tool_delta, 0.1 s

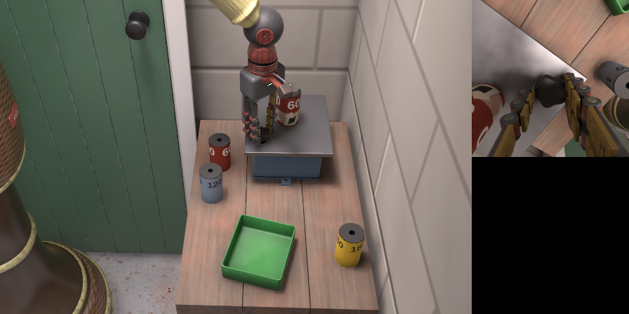R 50 821 947, 0 100 0, -81 0 -59, 40. Camera 976, -1 69 72, 100 1 0

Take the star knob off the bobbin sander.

R500500501500500500521
